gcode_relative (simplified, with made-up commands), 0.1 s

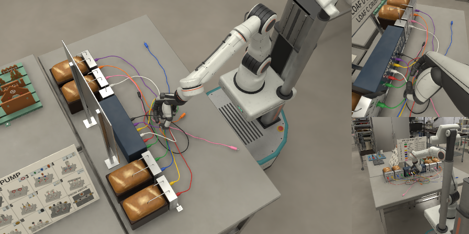R 667 84 107, 46 37 -81, -4 -90 -43, 9, tips 24 44 155, 25 89 156, 9 62 105, -14 57 93, -30 55 85. Base. Camera 1070 799 1583, -29 -42 -86, -86 51 4

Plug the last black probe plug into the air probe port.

G91 G1 X-1.1 Y-12.9 Z-3.2 A-0.6 B0.6 C-2.0 S9.3
